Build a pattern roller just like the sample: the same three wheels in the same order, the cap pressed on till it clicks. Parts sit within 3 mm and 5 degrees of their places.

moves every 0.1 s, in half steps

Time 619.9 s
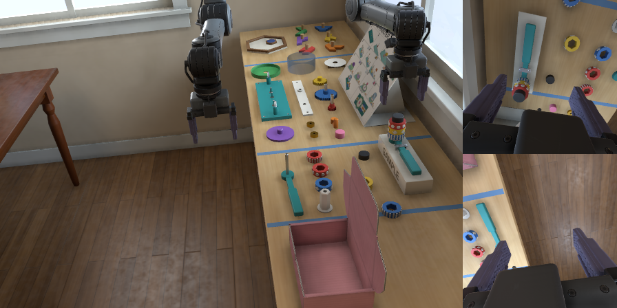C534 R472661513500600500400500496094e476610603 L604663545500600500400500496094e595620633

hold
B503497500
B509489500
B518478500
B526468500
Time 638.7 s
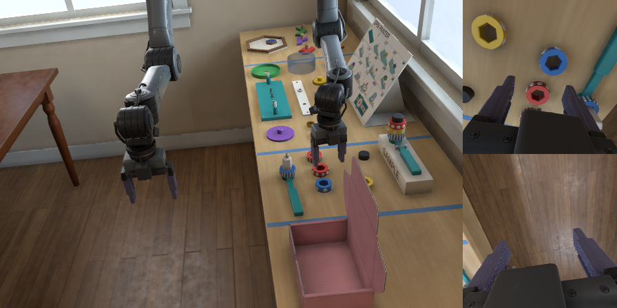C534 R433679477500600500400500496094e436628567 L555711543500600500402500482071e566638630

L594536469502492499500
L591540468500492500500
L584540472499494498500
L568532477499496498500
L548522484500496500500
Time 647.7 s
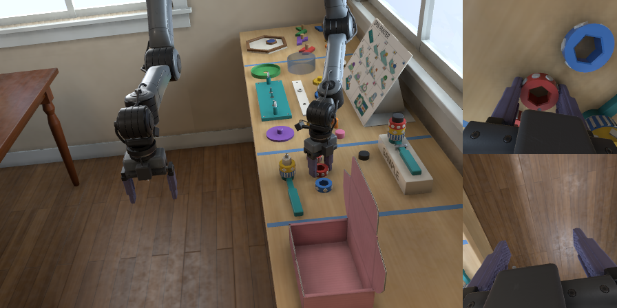C534 R433679477500600500400500496094e436628567 L549729556500600500413500451051e575636634

L500500500500500500490
L500500500500500500490
L500500500500500500490
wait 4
L500476500
L497450500500498500500
L486428501500496500500
L470414497500494500500
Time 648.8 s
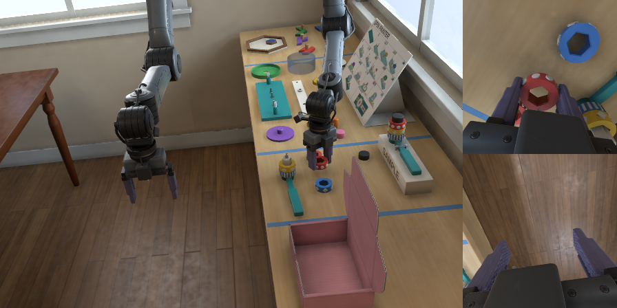C534 R433679477500600500400500496094e436628567 L548719557500600500414500450051e573636638

L451416495500494500500
L435428494502496499500
L418448492502496499500
L413468491500494500500
L428484491
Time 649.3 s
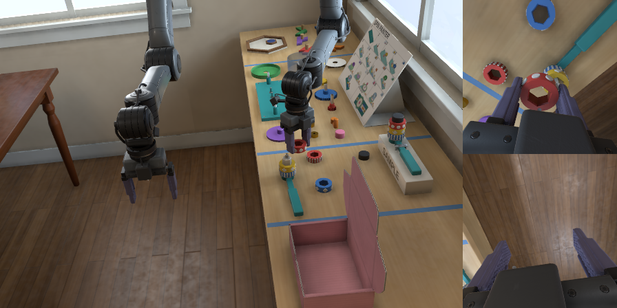C534 R433679477500600500400500496094e436628567 L527701554501600500417500445051e571637632

L448496494501498502500
L473500498
L490500500
hold
hold
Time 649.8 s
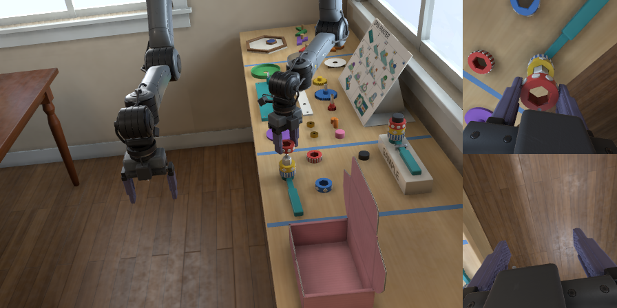C534 R433679477500600500400500496094e436628567 L522701554500600500417500444051e569638630

L499518498500498500500
L500534497
L502536499
L500532500
L500526500
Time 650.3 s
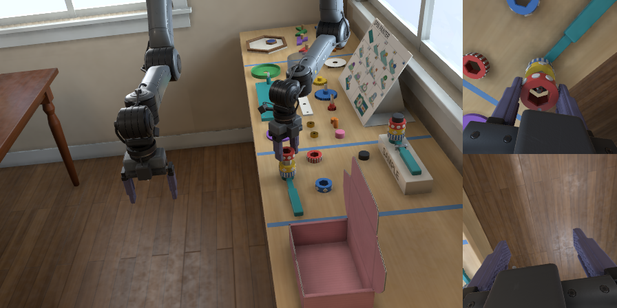C534 R433679477500600500400500496094e436628567 L522709554500600500417500444051e570638628

L502522499
L500522500
L500522500497500500500
L500514500
L500504500500500500500
